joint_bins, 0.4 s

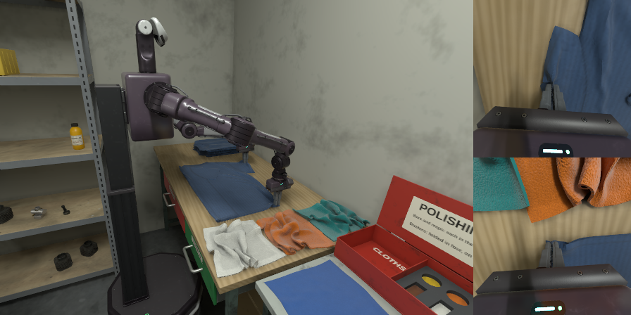R joints 68 42 -89 60 -69 -7 17, 548 -337 844, 0 -1 -100, -100 0 0, 3. L joints 39 -6 -5 49 15 -85 -97, 648 163 863, 6 0 -100, -100 0 -6, 3. Torso joints 820. Base. Camera -101 -1163 1441, 43 84 -34, 89 -45 3

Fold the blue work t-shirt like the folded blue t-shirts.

131 136 131 143 121 126 134 5 102 135 115 190 134 106 129 0 128 128 128 128
